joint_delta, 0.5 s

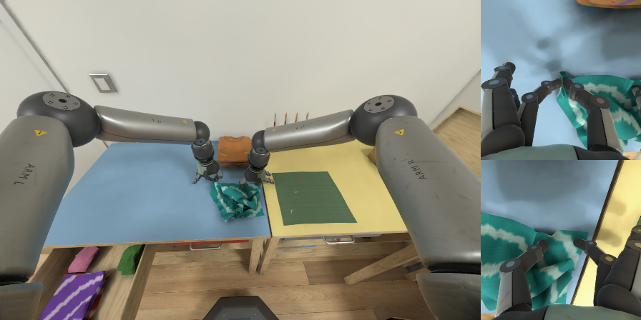R joints 102 13 -127 86 -50 3 -122, 612 -68 798, 20 6 -98, 28 -96 0, 40, tips 0 -30 145, 23 103 129, 0 28 146, -23 103 129. L joints 105 17 -128 85 -53 6 -116, 630 118 824, 20 -2 -98, -10 -100 0, 0, tips 0 13 145, 23 -77 145, 0 -5 147, -23 -85 143. Torso joints 680. Base. Camera 138 -2 1412, 73 -2 -69, -3 -100 0

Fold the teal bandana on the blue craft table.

R497498499497501500499475t500507500i500500500m500492500r500501501 L500500500499500501500500t500468480i500500500m500544464r500496497 B500500500
